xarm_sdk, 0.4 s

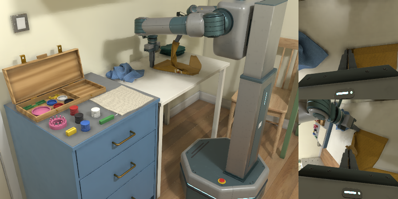R 538 -156 951, 0 71 -70, 24 -68 -69, 4. L 652 -20 778, 0 0 -100, 0 -100 0, 4. Base. Camera -596 1575 1548, 55 -69 -46, -78 -63 1
right.set_servo_cartesian([538.1, -155.9, 951.1, -135.6, -9.6, 9.7])
right.set_gripper_position(24)
left.set_servo_cartesian([652.4, -19.8, 777.5, 179.9, 0.1, -0.2])
left.set_gripper_position(24)
base.move(0.0, 0.0, 0.0)

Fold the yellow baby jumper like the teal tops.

right.set_servo_cartesian([537.9, -156.0, 951.4, -135.5, -9.7, 9.7])
right.set_gripper_position(6)
left.set_servo_cartesian([651.2, -38.8, 802.4, 180.0, 0.1, -0.2])
left.set_gripper_position(5)
base.move(0.1, 0.0, 0.0)
